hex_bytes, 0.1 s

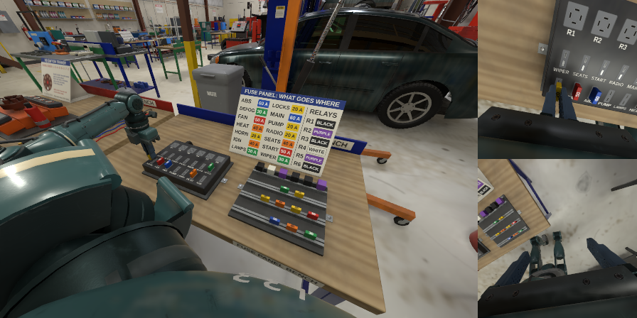R 395 46 44, 0 100 0, 73 0 -68, 110. L -349 402 508, -1 100 0, 91 1 -42, 8. Base. Head 43 40. Camera 486, 0 64 77, 100 0 0

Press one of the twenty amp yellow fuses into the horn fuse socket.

800800800800800800000800800814800800800FFF800800800800800
